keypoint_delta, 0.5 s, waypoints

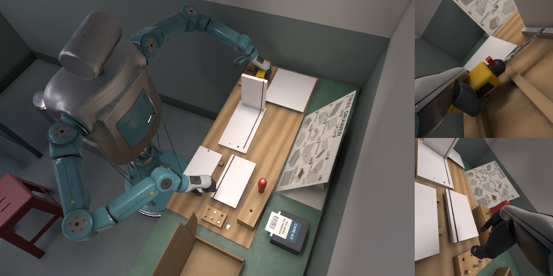R -110 1029 385, 17 98 -10, 97 -14 22, 25, tips 15 17 125, 15 69 126, 6 43 74. L 171 1140 1054, 7 100 7, -91 4 41, 0, tips 20 -54 100, 21 -53 114, 5 -42 99. Base. Camera 1172, -9 85 52, 99 11 0

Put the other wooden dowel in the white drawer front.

R492546453489490465467503466t500509500i500495500m500500500 L500499500t505477478i499515491m501510487 B500500500
